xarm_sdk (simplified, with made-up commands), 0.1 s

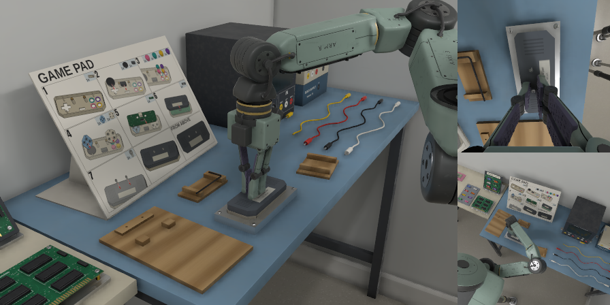R 583 6 52, 0 0 -100, -100 6 0, 11. Base. Camera 152 703 487, 52 -75 -41, -82 -57 0
arm.set_servo_cartesian([583.1, 6.4, 52.3, -180.0, 0.2, -93.3])
arm.set_gripper_position(78)
base.move(0.0, 0.0, 0.0)

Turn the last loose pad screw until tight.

arm.set_servo_cartesian([587.2, 7.5, 52.2, -180.0, 0.1, -63.5])
arm.set_gripper_position(141)
base.move(0.0, 0.1, 0.0)
